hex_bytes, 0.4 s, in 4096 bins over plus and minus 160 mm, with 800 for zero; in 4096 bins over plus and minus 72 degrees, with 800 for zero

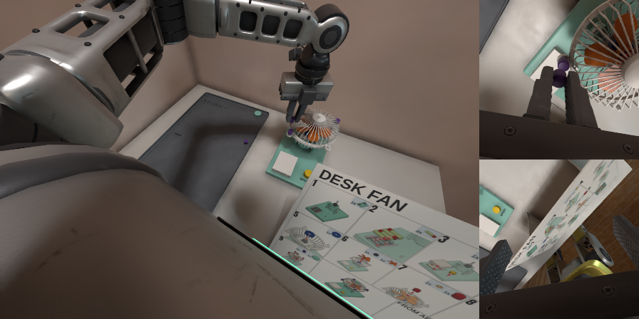R 380 55 28, 0 100 0, 38 0 -92, 110. L 156 326 358, -1 100 0, 100 1 -1, 15. Base. Head 32 57. Camera 511, 0 84 54, 100 0 0

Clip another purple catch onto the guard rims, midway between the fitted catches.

800800800800800800000589C628287FD807689FFF800800800800800
